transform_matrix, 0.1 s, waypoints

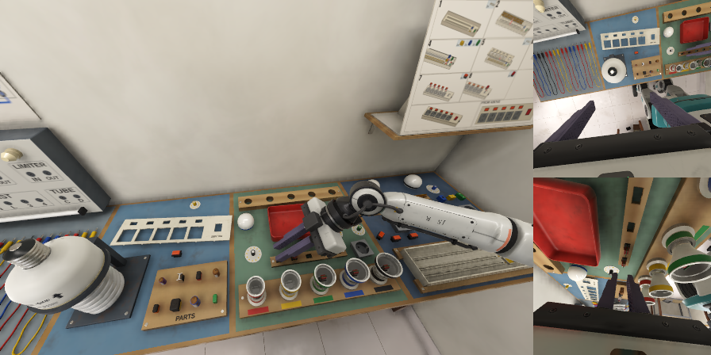R 371 -67 68, -3 66 -75, -100 -4 0, 22. L 268 350 450, 0 0 -100, 0 -100 0, 128. Base. Head -6 43. Camera 152 -8 549, 73 -7 -68, -10 -99 0
right matrix: 0.030 -0.999 -0.030 0.371 -0.748 -0.043 0.663 -0.067 -0.663 0.002 -0.748 0.068; gripper: 0.022
left matrix: 1.000 0.001 0.001 0.268 0.001 -1.000 0.000 0.350 0.001 0.000 -1.000 0.450; gripper: 0.128
base: 0.000 0.000 0.000
head: -0.100 0.751

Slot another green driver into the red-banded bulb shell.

right matrix: 0.030 -0.999 -0.026 0.371 -0.750 -0.040 0.661 -0.068 -0.661 0.000 -0.750 0.067
base: 0.000 0.000 -0.001
head: -0.091 0.749
